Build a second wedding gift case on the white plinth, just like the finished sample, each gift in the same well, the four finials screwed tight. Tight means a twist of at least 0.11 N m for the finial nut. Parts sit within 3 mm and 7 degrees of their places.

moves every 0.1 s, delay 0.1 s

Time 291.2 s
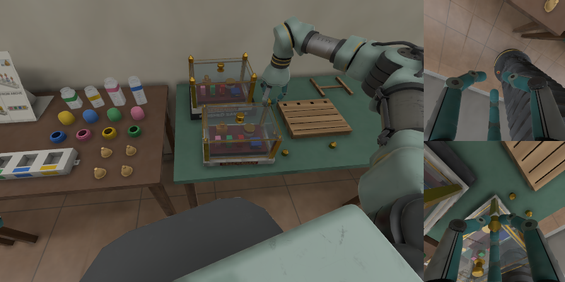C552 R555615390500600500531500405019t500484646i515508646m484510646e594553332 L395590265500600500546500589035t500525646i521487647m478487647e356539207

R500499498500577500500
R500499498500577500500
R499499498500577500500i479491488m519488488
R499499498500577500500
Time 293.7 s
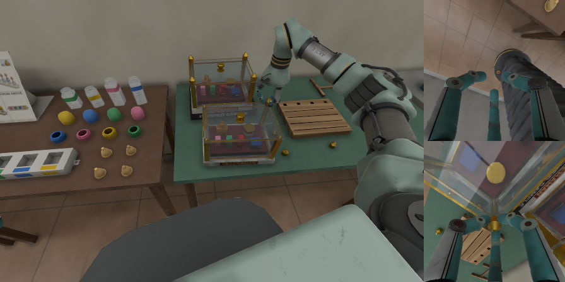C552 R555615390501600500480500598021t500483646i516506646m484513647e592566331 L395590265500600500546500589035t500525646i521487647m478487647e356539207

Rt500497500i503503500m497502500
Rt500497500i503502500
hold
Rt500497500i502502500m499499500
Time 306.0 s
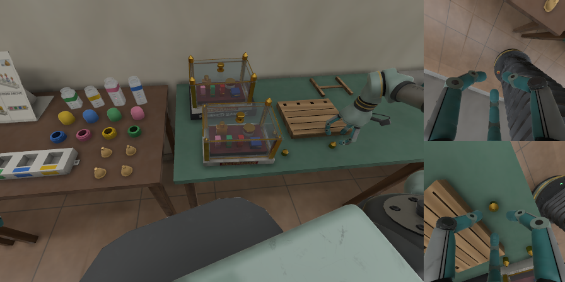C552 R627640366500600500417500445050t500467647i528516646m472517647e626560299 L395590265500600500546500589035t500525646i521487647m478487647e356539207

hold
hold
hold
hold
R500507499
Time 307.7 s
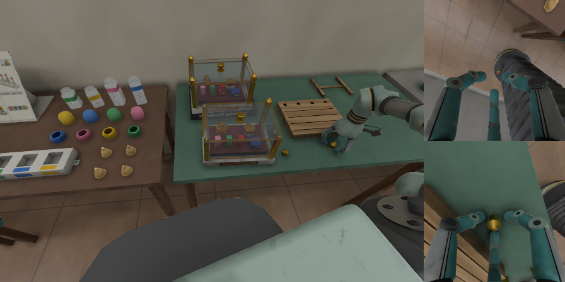C552 R628654366500600500418500443037t500474647i524514647m477513647e624566301 L395590265500600500546500589035t500525646i521487647m478487647e356539207

Rt500506500i496497500m505497500
Rt500505500i496498500m504497500
Rt500502499i497499499m504498498
Rt500507497i491495496m509495495
Rt500511494i486492492m515492491
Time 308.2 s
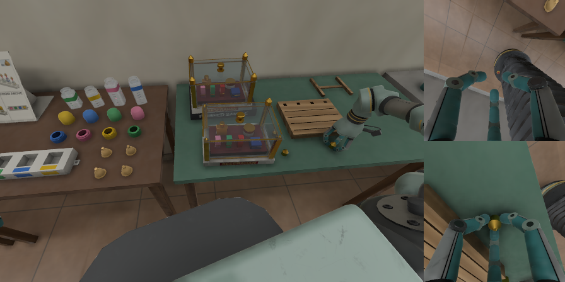C552 R628654366500600500418500443022t500482647i517510647m484510647e624566301 L395590265500600500546500589035t500525646i521487647m478487647e356539207

Rt500512494i485491492m515491491
R500498499i486492492
R500492499m514491492
R500485499t500507497i490495495m509494495
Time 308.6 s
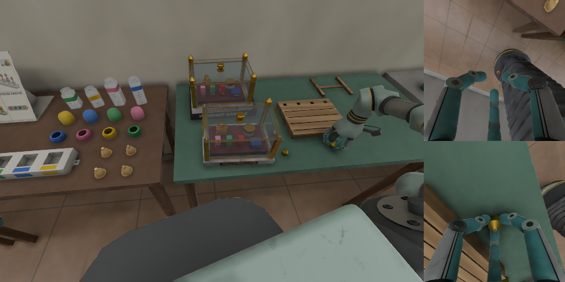C552 R628654366500600500418500443019t500483646i516509646m485509646e624566301 L395590265500600500546500589035t500525646i521487647m478487647e356539207

R500479500
R500477500
R500482499500500501500m510494495
R500489499
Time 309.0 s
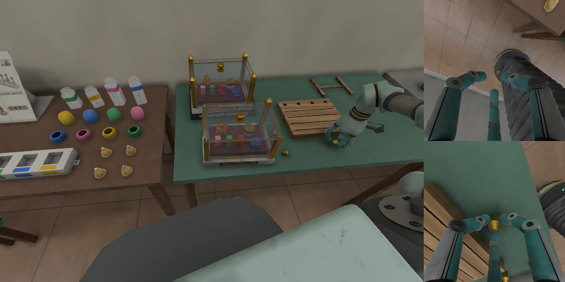C552 R628649366500600500418500443020t500483646i516509646m485509646e625564300 L395590265500600500546500589035t500525646i521487647m478487647e356539207

hold
hold
hold
R495496499500497500500
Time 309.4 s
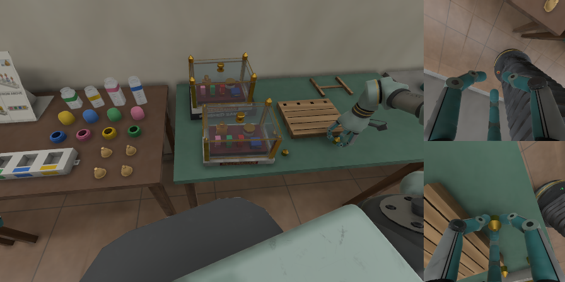C552 R628647366500600500418500443020t500483646i516509646m485509646e626563300 L395590265500600500546500589035t500525646i521487647m478487647e356539207

R488492500500492500500
R476486502500482500500
R463479504500472500500
R448471507500461500500
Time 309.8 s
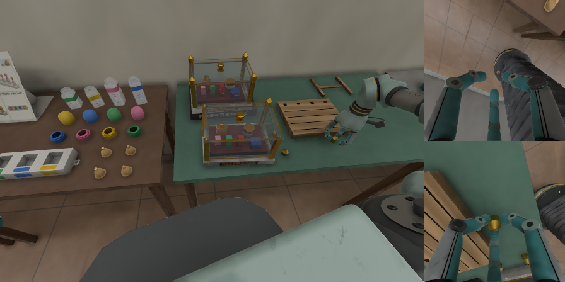C552 R624644366500600500425500434020t500483646i516509646m485509646e626562300 L395590265500600500546500589035t500525646i521487647m478487647e356539207

R436464509500452500500
R427459510500445500500
R423457511500441500500
R421455511500439500500
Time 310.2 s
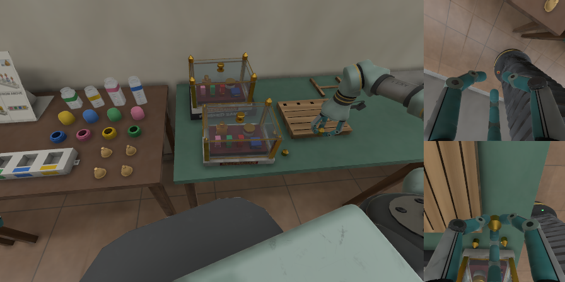C552 R604634369500600500466500406020t500483646i516509646m485509646e624561302 L395590265500600500546500589035t500525646i521487647m478487647e356539207

R420455512500439500500t500509496i489494495m512493494e475493533
R420455512500439501500t500510495i488493493m513492493
R420456512500438501500t500511495i486492493m514491493
R419460511500437500500
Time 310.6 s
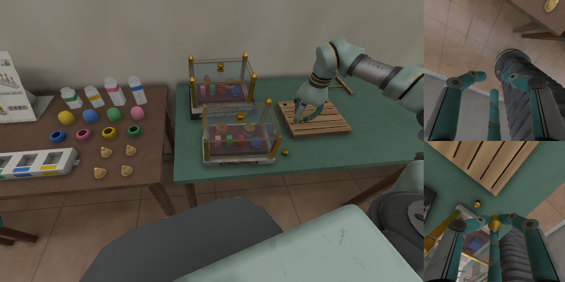C552 R580620373500600500531500405020t500483646i516509646m485509646e617559312 L395590265500600500546500589035t500525646i521487647m478487647e356539207

R417466511500436500500m515491492
R416474511500435500500i487492493
R415481512500435500500
R415488512500434501500
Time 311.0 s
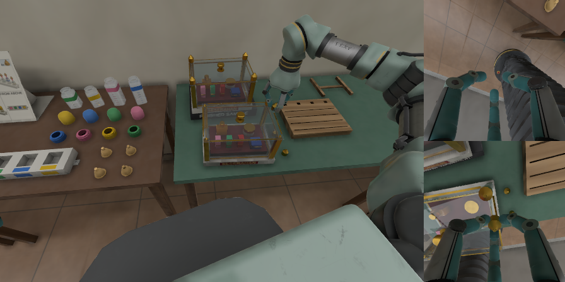C552 R554610377500600500584500447019t500483646i516509646m485509646e604555325 L395590265500600500546500589035t500525646i521487647m478487647e356539207

R415493512500434501500
R415496512500434501500
R415497512501434500500
R416498511501435500500
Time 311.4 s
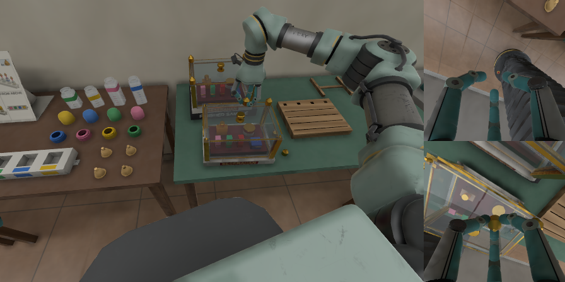C552 R527608381500600499599500514019t500483646i516509646m485509646e585551336 L395590265500600500546500589035t500525646i521487647m478487647e356539207

R419498511501437501500
R428498510500444501500
R439498509500452501500
R455498506501464501500
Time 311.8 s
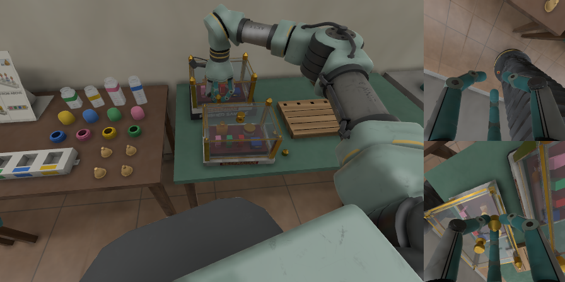C552 R503607385500600499570500572019t500483646i516509646m485509646e562548343 L395590265500600500546500589035t500525646i521487647m478487647e356539207

R469498504501475501500t500507497i491495496m510494495
R483498502501486500500
hold
hold
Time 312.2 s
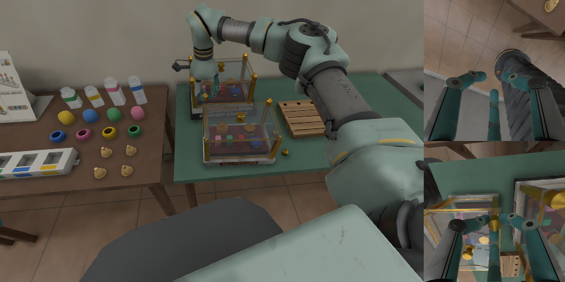C552 R493607387500600500548500588020t500483646i516509646m485509646e549546344 L395590265500600500546500589035t500525646i521487647m478487647e356539207

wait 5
R502500499
hold
hold
R501499499
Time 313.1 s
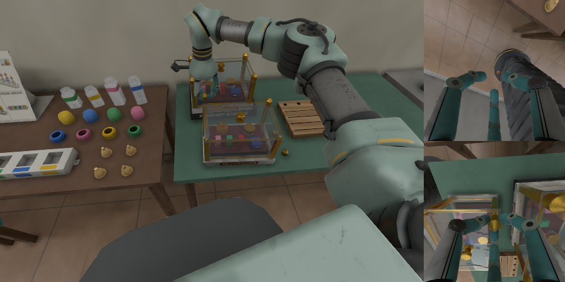C552 R493607387500600500547500588020t500483646i516509646m485509646e548546344 L395590265500600500546500589035t500525646i521487647m478487647e356539207

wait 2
R501506499
R501513499500499500500
R502517499
R502516499
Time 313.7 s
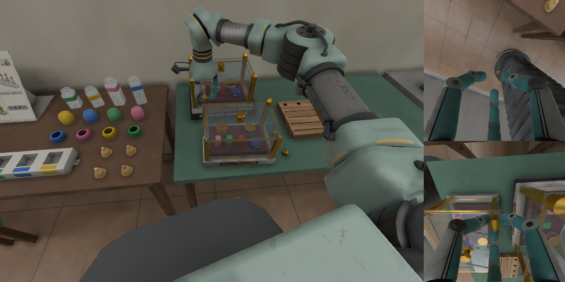C552 R493609387500600500546500589020t500483646i516509646m485509646e548547344 L395590265500600500546500589035t500525646i521487647m478487647e356539207

R502513499
R501510499
R501506499
hold
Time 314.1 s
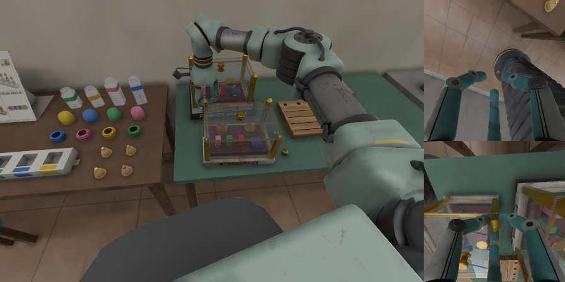C552 R493614387500600500546500589020t500483646i516509646m485509646e548550344 L395590265500600500546500589035t500525646i521487647m478487647e356539207

hold
hold
R500500499500507500500
R500500499500516500500
R500500499500529501500e499508500
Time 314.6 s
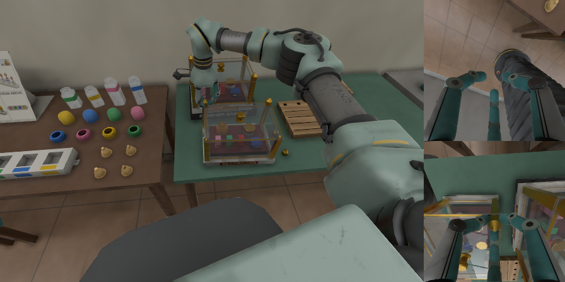C552 R493614387500600500547500588020t500483646i516509646m485509646e548550344 L395590265500600500546500589035t500525646i521487647m478487647e356539207

R500500499500542501500t500508496i490495495m510493495
R500500499500556501500t500510495i488494494m512492493
R500500499500567500500t500511495i487493493m513491493
R500500499500574500500i486492493m514491492
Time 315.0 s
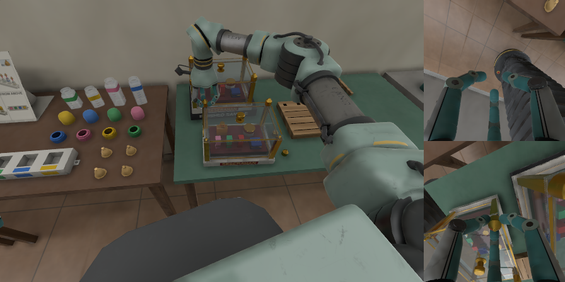C552 R493615387500600500577500564020t500483646i516509646m485509646e548553344 L395590265500600500546500589035t500525646i521487647m478487647e356539207

R500500499500577500500
R500500499500578500500e498515499
R500500500500578500500
R500500500500579500500
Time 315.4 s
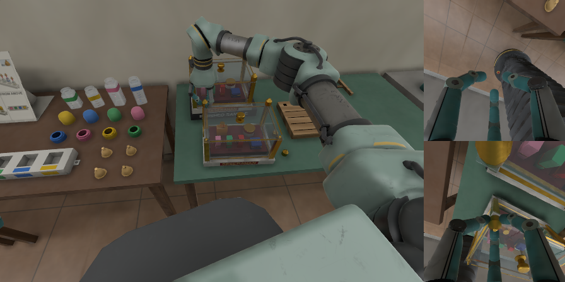C552 R493615387500600500599500490019t500483646i516509646m485509646e548556344 L395591265500600500546500589035t500525646i521487647m478487647e356539207

R500500500500579500500
R501500500500579500500
R501500500500579500500
R501500500500579500500
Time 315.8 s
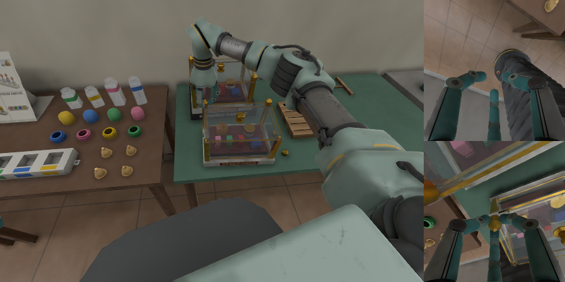C552 R493615387500600500558500419019t500483646i516509646m485509646e548560343 L395591265500600500546500589035t500525646i521487647m478487647e356539207

R501500499500578500500e496516498
R501500499500577500500
R501500499500576500500e496510499
R501500499500576500500i485494493m513490493e497504500
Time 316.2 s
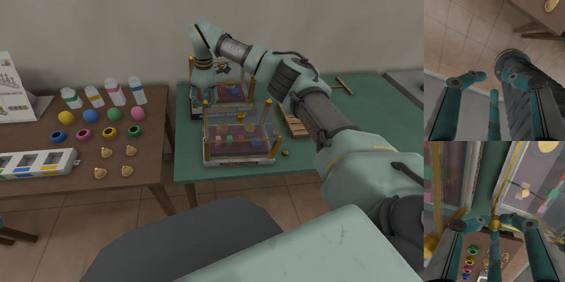C552 R493615387500600500478500402019t500483646i516509646m485509646e547564343 L395591265500600500546500589035t500525646i521487647m478487647e356539207

R501500499500576499500e498498500
R501500499500575500500
R501500499500575500500e500498500
R501500499500575500500
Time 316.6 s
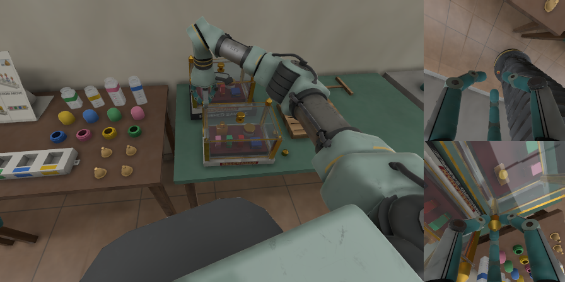C552 R493615387500600500414500449019t500483646i516509646m485509646e547564343 L395590265500600500546500589035t500525646i521487647m478487647e356539207

R501500499500575500500e499499500
R501500499500571500500e500498500
R501500499500565500500e501496500
R501500499500554500500
